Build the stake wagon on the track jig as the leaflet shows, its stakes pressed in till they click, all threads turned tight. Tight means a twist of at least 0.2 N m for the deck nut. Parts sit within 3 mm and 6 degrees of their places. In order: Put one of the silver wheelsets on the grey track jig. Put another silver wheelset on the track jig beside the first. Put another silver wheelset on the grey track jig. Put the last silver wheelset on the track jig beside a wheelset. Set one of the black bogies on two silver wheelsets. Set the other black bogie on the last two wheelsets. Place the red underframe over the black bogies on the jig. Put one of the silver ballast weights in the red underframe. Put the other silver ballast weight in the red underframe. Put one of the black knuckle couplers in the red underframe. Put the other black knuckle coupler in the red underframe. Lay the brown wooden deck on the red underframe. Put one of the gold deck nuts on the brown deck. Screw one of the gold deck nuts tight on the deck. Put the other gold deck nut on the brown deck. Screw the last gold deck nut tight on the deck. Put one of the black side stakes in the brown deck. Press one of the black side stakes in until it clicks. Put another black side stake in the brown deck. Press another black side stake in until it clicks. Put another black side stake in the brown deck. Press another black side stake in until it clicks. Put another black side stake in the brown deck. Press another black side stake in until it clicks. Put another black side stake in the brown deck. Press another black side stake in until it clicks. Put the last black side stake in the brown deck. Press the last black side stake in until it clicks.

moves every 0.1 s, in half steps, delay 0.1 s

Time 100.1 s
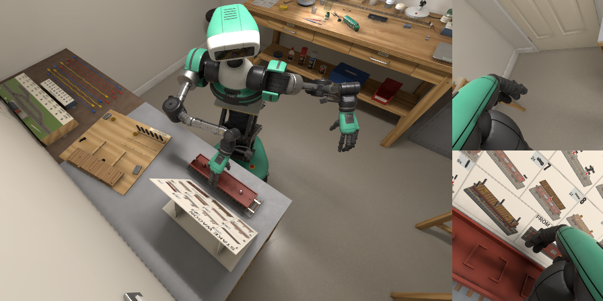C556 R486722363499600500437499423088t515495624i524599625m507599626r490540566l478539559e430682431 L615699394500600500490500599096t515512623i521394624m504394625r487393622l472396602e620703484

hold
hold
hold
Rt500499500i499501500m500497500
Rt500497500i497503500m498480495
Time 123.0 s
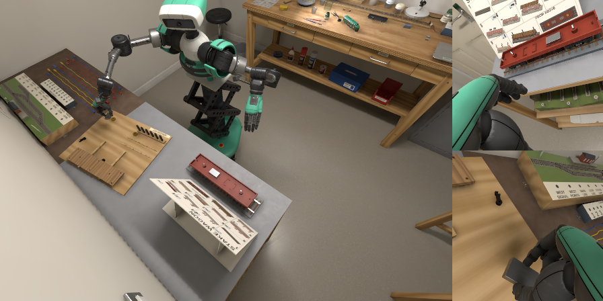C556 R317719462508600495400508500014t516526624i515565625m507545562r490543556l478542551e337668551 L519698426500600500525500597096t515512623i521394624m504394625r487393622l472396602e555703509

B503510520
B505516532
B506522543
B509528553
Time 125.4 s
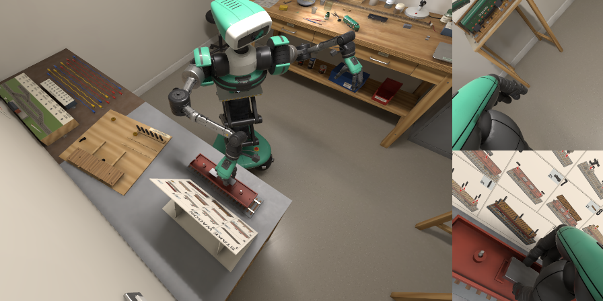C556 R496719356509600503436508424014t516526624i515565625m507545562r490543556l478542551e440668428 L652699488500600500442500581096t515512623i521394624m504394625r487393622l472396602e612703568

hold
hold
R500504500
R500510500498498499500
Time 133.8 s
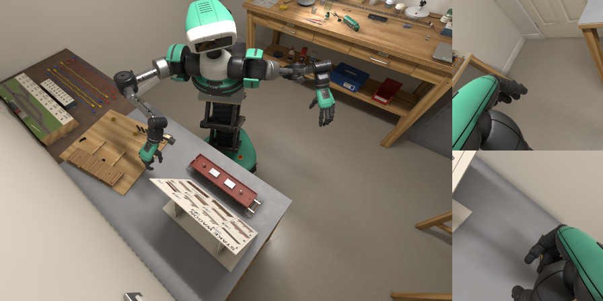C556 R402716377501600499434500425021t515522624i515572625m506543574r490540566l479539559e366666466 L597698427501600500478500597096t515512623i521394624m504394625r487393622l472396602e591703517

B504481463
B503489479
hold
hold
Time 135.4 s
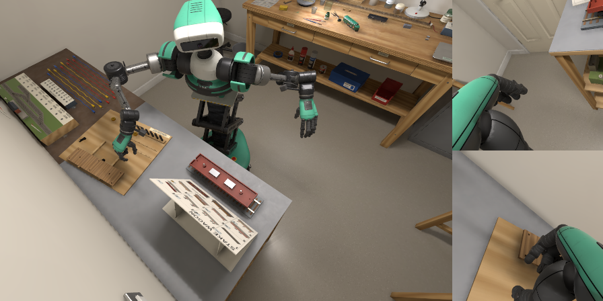C556 R371715389497600501440499420021t515522624i515572625m506543574r490540566l479539559e348667486 L578699415500600500489500599096t515512623i521394624m504394625r487393622l472396602e582703504

R406502529505438513500
R406504529504438515500e477508572
R406510529502436514500e482508563
R406514529500436514500e487510554
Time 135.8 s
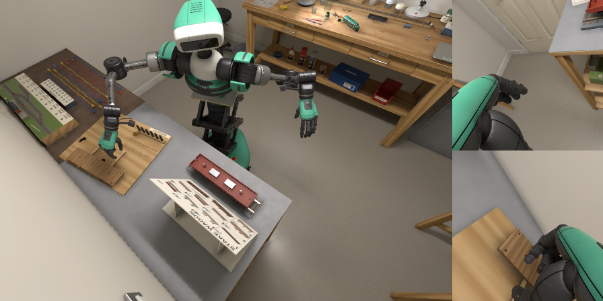C556 R352716394487599502478499403021t515522624i515572625m506543574r490540566l479539559e342669500 L578698415500600500489500599096t515512623i521394624m504394625r487393622l472396602e582703504

R406522529500436514500
R405528531497438515500
R405538531497436515500
R408550531495438514500
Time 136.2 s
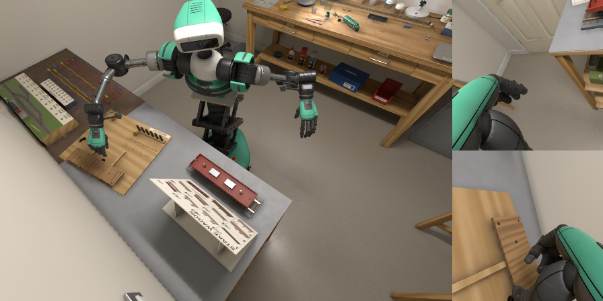C556 R336719399479598495516499401021t515522624i515572625m506543574r490540566l479539559e340672510 L578699415500600500489500599096t515512623i521394624m504394625r487393622l472396602e582703504

R430556524495450511500
R451556517495466507500
R475542507499482504500
R490526503500492503500
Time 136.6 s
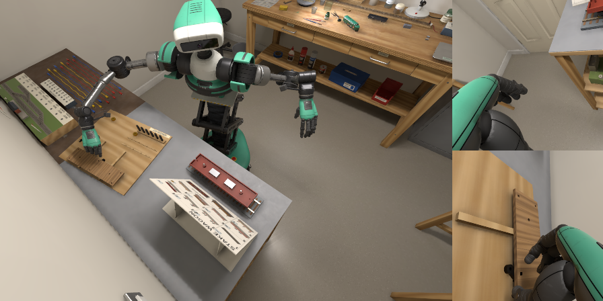C556 R319730404476595482553498415021t515522624i515572625m506543574r490540566l479539559e340677511 L578698415500600500489500599096t515512623i521394624m504394625r487393622l472396602e582703504

R499510502
hold
hold
R500500500
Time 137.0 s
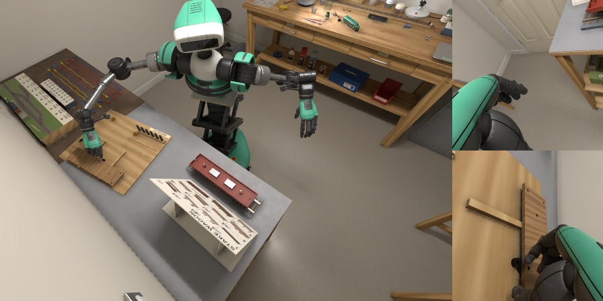C556 R317733404475595482556499417021t515522624i515572625m506543574r490540566l479539559e340678510 L578698415500600500489500599096t515512623i521394624m504394625r487393622l472396602e582703504

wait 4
R499500502
hold
hold
R498506499
R497512500
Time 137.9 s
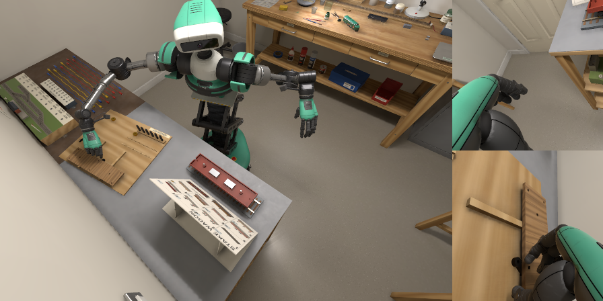C556 R317734404475595482556499417021t515522624i515572625m506543574r490540566l479539559e340678510 L578698415500600500489500599096t515512623i521394624m504394625r487393622l472396602e582703504

R497522500
R496524499
R498520499498498499500
R498510499
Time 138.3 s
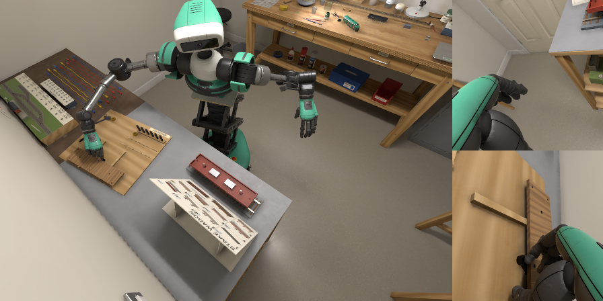C556 R316737404475595482556499417021t515522624i515572625m506543574r490540566l479539559e341679509 L578698415500600500489500599096t515512623i521394624m504394625r487393622l472396602e582703504

R500506500500500500500i500500501
hold
Ri501500501
hold
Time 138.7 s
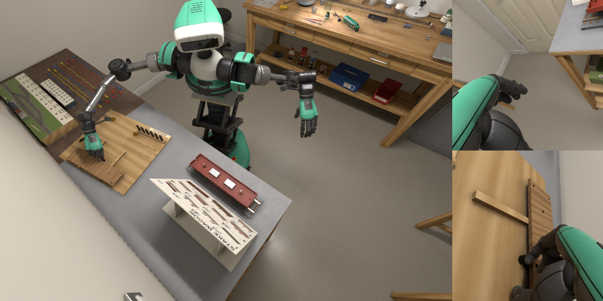C556 R316738404476595481556497417020t515522624i515571625m506543574r490540566l479539559e341680509 L578699415500600500489500599096t515512623i521394624m504394625r487393622l472396602e582703504

hold
R500506503
R502504504
R504504508
R506504512
R509504519
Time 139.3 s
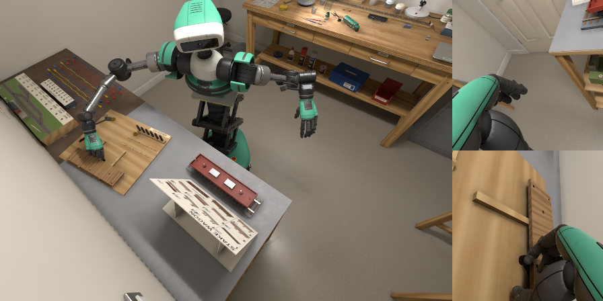C556 R317738404476595481556497417020t515522624i515571626m506544574r490540566l479539559e340680510 L578699415500600500489500599096t515512623i521394624m504394625r487393622l472396602e582703504

R513504524
R514504529i500499500
R516502533
R516502533
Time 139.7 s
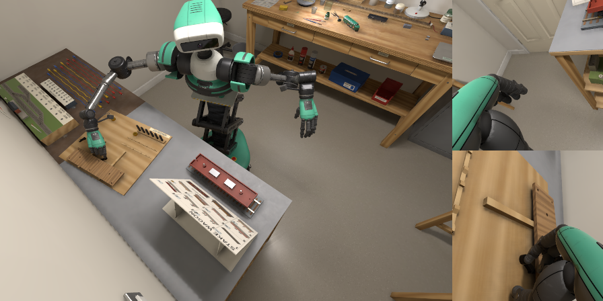C556 R319738408475595481556498417021t515522624i515572626m506544574r490540566l479539559e340679515 L578699415500600500489500599096t515512623i521394624m504394625r487393622l472396602e582703504

R517502531
R517502529i500498499
R515502528
R512502521
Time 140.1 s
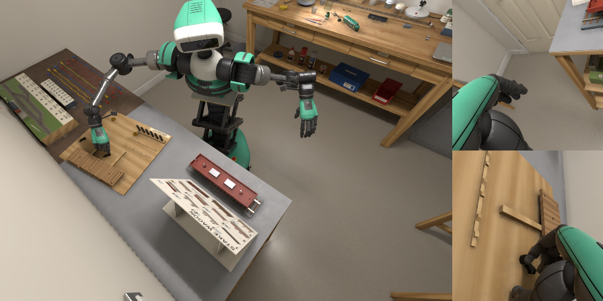C556 R322738414475595481556498417021t515522624i515572626m506544574r490540566l479539559e340678522 L578698415500600500489500599096t515512623i521394624m504394625r487393622l472396602e582703504

R507502515
R504502508
hold
hold
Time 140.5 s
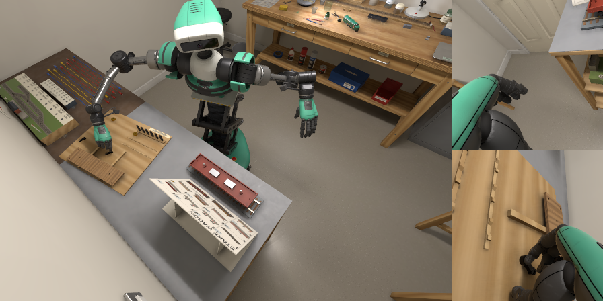C556 R324738418475595481556498417020t515522624i515571625m506544574r490540566l479539559e340678525 L578698415500600500489500599096t515512623i521394624m504394625r487393622l472396602e582703504

Ri501500501
hold
R500498500
R500494500
R500484497501500498500
R496472495502502497500
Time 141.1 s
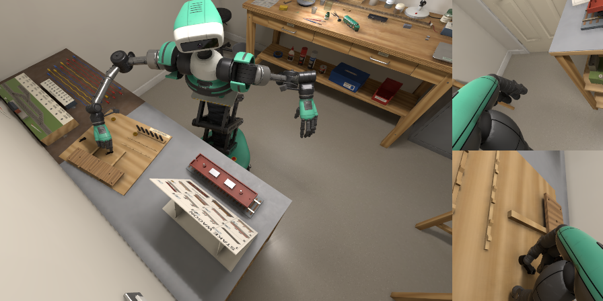C556 R324738418476595482556498417020t515522624i516571626m506544574r490540566l479539559e340678525 L578699415500600500489500599096t515512623i521394624m504394625r487393622l472396602e582703504

R492470487504506491500i499500500e498490479
R488478479509510484500
R483486471512514479500
R483496469514516476500
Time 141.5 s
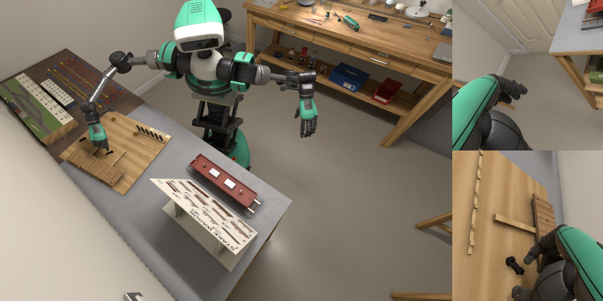C556 R322733415483598486552497414020t515522624i515571626m506544574r490540566l479539559e340676522 L578698415500600500489500599096t515512623i521394624m504394625r487393622l472396602e582703504

R485498470513516478500
R487498474511514481500
R489498480509512484500
R491498484506510487500
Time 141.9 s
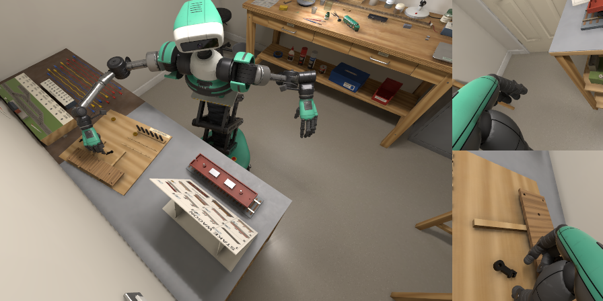C556 R320732410497600496542498409020t515522624i515571626m506544574r490540566l479539559e340677510 L578698415500600500489500599096t515512623i521394624m504394625r487393622l472396602e582703504

R494500491503506492500
hold
R498500499500500500500
hold
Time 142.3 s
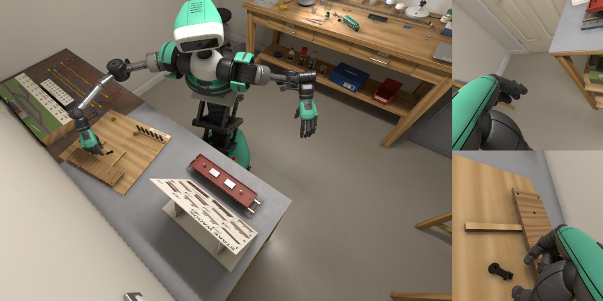C556 R319732408502600498539498408020t515522624i515571626m506544574r490540566l479539559e341677506 L578698415500600500489500599096t515512623i521394624m504394625r487393622l472396602e582703504

hold
hold
Rt500497501i500505501
Rt500486502i500516501
Rt500475501i500525500
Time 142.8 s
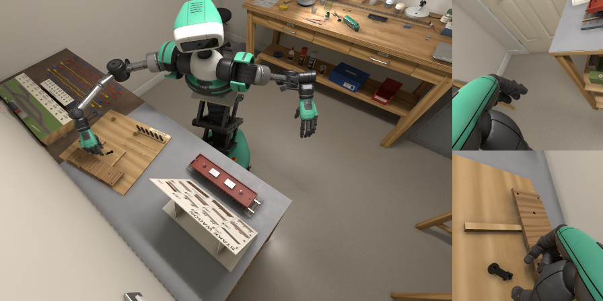C556 R319732408501600498539498408024t515520625i515575627m506544574r490540566l479539559e341677505 L578698415500600500489500599096t515512623i521394624m504394625r487393622l472396602e582703504

Rt500472498i500525498
Rt500480497i500518497
hold
hold
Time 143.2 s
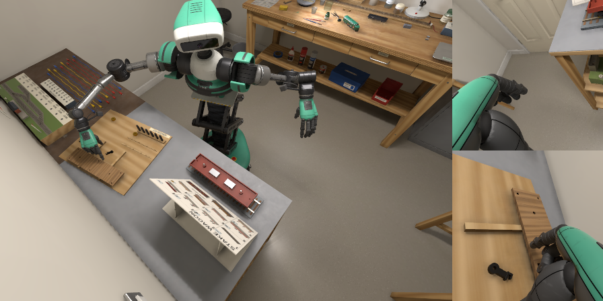C556 R319732408501600498539498408066t515492624i515602625m506544574r490540566l479539559e341677505 L578698415500600500489500599096t515512623i521394624m504394625r487393622l472396602e582703504

hold
hold
Rt500510501i500495501
Rt500515501i500490501
Rt500515498i500488500
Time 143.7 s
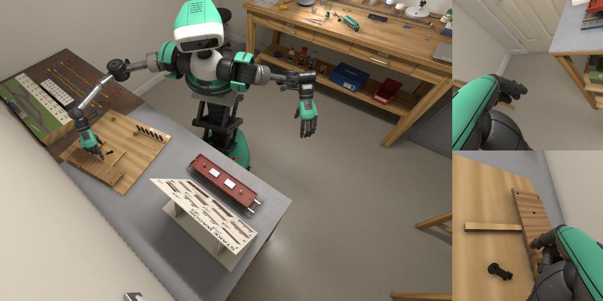C556 R319732408501600498539498408063t515494624i515599626m506544574r490540566l479539559e341677505 L578698415500600500489500599096t515512623i521394624m504394625r487393622l472396602e582703504

Rt500512492
Rt501513484i500491490
Rt501510486i501488483
Rt501510491i501490485
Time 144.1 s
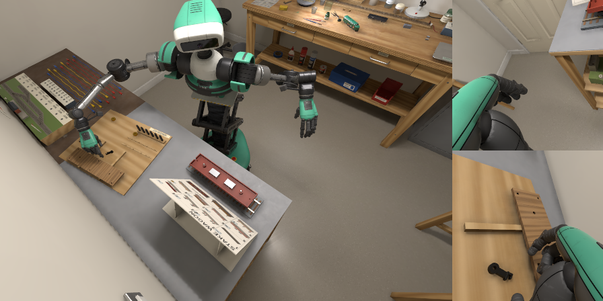C556 R319732408501600498539498408035t516513612i515584620m506544574r490540566l479539559e341677505 L578698415500600500489500599096t515512623i521394624m504394625r487393622l472396602e582703504

Rt501511497i501491492
Rt500506499i501490498
Ri501494499
Ri501495500
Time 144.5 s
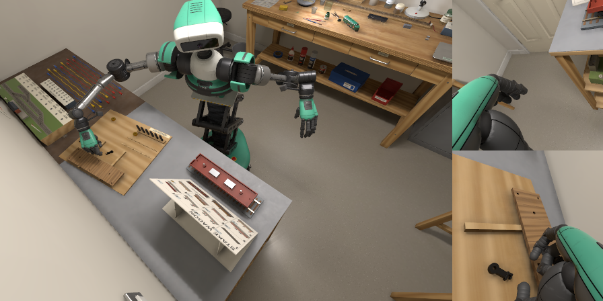C556 R319732408501600498539498408019t517523607i517570608m506544574r490540566l479539559e341677505 L578698415500600500489500599096t515512623i521394624m504394625r487393622l472396602e582703504

hold
Rt501501500
Rt501504500i500499500
Rt500502499i500497499
